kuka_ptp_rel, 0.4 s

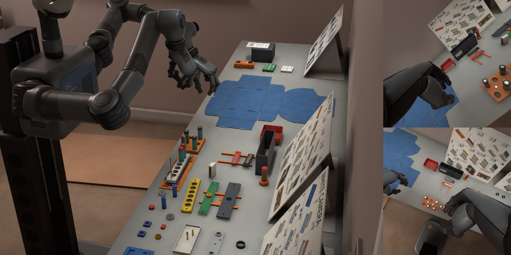R joints 88 30 -44 103 95 -108 103, 439 104 1151, -54 25 -80, 82 -6 -57, 27, tips 16 25 123, 25 69 124, 6 68 124, -13 40 66. L joints 89 120 -91 123 -88 46 -159, 468 334 1013, 1 0 -100, -100 5 -1, 24, tips 17 -27 124, 25 -67 125, 6 -67 124, -13 -40 67. Torso joints 613. Base. Camera 983 -1344 1789, -29 83 -47, 95 31 -3

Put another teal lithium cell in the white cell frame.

R: PTP_REL {A1 15.05, A2 -6.77, A3 -15.79, A4 -3.81, A5 0.39, A6 -1.16, A7 19.08}
R: GRIP(27.2)
L: PTP_REL {A1 0.02, A2 -0.01, A3 0.03, A4 -0.04, A5 0.05, A6 0.05, A7 -0.04}
L: GRIP(24.1)
